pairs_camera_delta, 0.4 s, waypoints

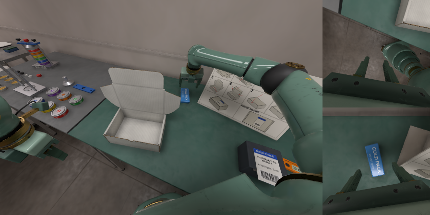R 165 -134 650, 5 44 89, 99 9 -11, 88. L -333 147 340, 0 66 75, 97 18 -16, 40. Base. Head -16 48. Camera 502, 0 -67 -74

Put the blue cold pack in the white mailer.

R: position x=+0 y=+38 z=+86 rotation rx=+0.3 ry=-0.3 rz=+0.3 | L: position x=+0 y=+0 z=+0 | base forward=+0 left=+0 turn_left=+0.0 | head pan=+0.1 tilt=+0.0
